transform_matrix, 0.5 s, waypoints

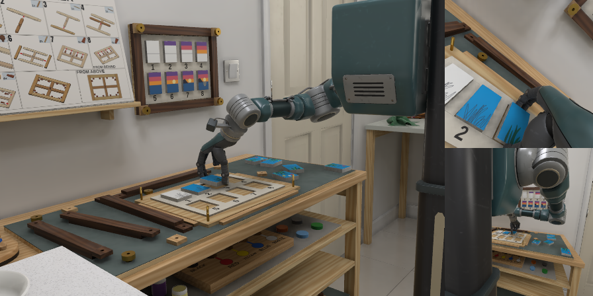R 498 86 49, 1 0 -100, 100 0 1, 66, tips 15 6 125, 23 87 125, 7 87 126, -10 42 56, -22 42 51. Base. Camera -322 891 357, 68 -70 -19, -72 -69 -4
matrix: 0.000 1.000 0.007 0.498 1.000 0.000 0.004 0.086 0.004 0.007 -1.000 0.049; gripper: 0.066; thumb: 0.015 0.006 0.125; index: 0.023 0.087 0.125; middle: 0.007 0.087 0.126; ring: -0.010 0.042 0.056; little: -0.022 0.042 0.051
base: 0.000 0.000 0.000

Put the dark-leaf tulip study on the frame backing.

matrix: -0.003 1.000 -0.003 0.498 1.000 0.003 0.002 0.086 0.002 -0.003 -1.000 0.046; gripper: 0.051; thumb: 0.016 0.019 0.124; index: 0.023 0.080 0.125; middle: 0.007 0.081 0.125
